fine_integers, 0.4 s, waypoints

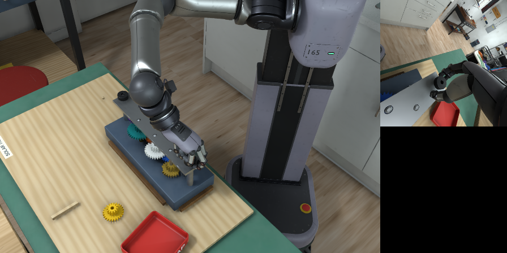R 446 -320 1011, -1 -2 -100, 44 90 -2, 36, tips 13 15 105, 20 64 106, 5 63 105, -8 34 55. Base. Camera 1004 -263 1730, -67 -6 -74, -10 99 1
44589,-31978,101061,-7018,-30565,325,3572,1301,1503,10490,2046,6360,10565,504,6309,10508,-827,3372,5453,0,0,0

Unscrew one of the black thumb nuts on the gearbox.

44748,-31666,101189,-20457,-23848,80,3562,1317,1447,10479,2044,6320,10563,503,6381,10506,-826,3392,5484,5,-5,-2
